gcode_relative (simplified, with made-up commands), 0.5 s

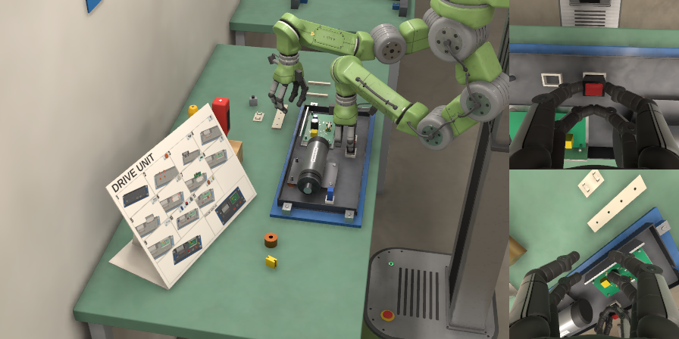R 528 -36 120, 0 0 -100, -63 -78 0, 41, tips 19 -28 147, 18 29 147, -18 29 146, -18 -29 146. L 339 50 53, -5 -2 -100, 0 100 -2, 25, tips 18 20 146, 18 -21 146, -18 -4 140, -18 5 140. Base. Camera 247 1752 1246, 17 -78 -61, -98 -20 -2

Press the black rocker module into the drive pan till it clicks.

T1 G91 G1 X0.0 Y0.0 Z0.0 A0.0 B0.0 C0.0 S40.9
T2 G91 G1 X-1.0 Y0.9 Z-11.4 A0.1 B0.5 C0.0 S10.0
